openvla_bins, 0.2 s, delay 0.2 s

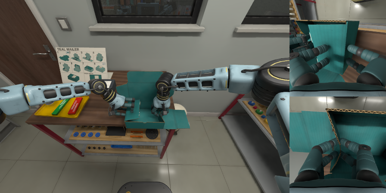R 85 93 596, -1 68 73, -100 3 -3, 0, tips 19 -3 129, 19 11 128, -19 7 128, -19 -7 128. L -82 84 578, 56 58 59, -83 38 42, 39, tips 19 28 112, 19 -27 112, -19 -28 112, -19 28 112. Base. Head 0 46. Camera 1293, 0 -70 -72

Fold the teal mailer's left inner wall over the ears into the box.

128 128 128 128 128 128 0 128 128 128 128 128 128 128 128 128 128 128 128 127 133 138 140 109 142 91 128 128 128 128 128 128 128 128 128 128 128 128 128 128 128 128 128
